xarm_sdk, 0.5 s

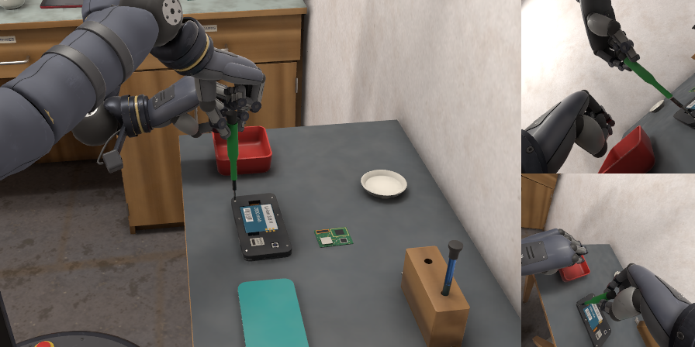R 411 -52 1020, 9 -2 -100, 69 72 5, 2, tips 16 35 124, 16 59 125, 6 45 63, -10 43 56, -22 42 50. L 405 64 963, 84 25 -49, -51 3 -86, 0, tips 21 -44 80, 18 -48 125, 6 -43 74, -10 -40 67, -22 -39 60. Base. Camera 509 -868 1489, -6 83 -56, 100 7 -1
right.set_servo_cartesian([410.7, -52.0, 1019.6, 177.2, 4.7, 135.8])
right.set_gripper_position(20)
right.move_thumb(15.7, 34.8, 123.7)
right.move_index(15.7, 59.2, 124.9)
right.move_middle(6.4, 45.0, 62.9)
right.move_ring(-10.3, 43.0, 55.9)
right.move_little(-22.1, 42.1, 50.4)
left.set_servo_cartesian([404.5, 63.9, 962.5, -119.6, 8.6, -78.5])
left.set_gripper_position(0)
left.move_thumb(20.9, -44.3, 80.3)
left.move_index(17.6, -47.9, 124.6)
left.move_middle(6.0, -43.4, 74.3)
left.move_ring(-10.1, -39.8, 66.6)
left.move_little(-22.3, -38.7, 59.9)
base.move(0.0, 0.0, 0.0)

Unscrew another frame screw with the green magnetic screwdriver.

right.set_servo_cartesian([410.6, -52.4, 1016.5, 177.3, 4.7, 141.1])
right.set_gripper_position(0)
right.move_thumb(18.2, 52.8, 116.9)
right.move_index(18.7, 41.7, 118.1)
right.move_middle(6.3, 45.1, 63.0)
right.move_ring(-10.6, 42.4, 55.6)
right.move_little(-21.7, 42.2, 50.4)
left.set_servo_cartesian([404.7, 64.0, 962.3, -119.7, 8.6, -78.5])
left.move_thumb(21.0, -44.0, 79.8)
left.move_index(17.2, -47.6, 124.3)
left.move_middle(6.0, -43.2, 74.8)
left.move_ring(-10.1, -39.9, 66.5)
left.move_little(-22.1, -38.9, 60.0)
base.move(0.2, -0.1, 0.0)
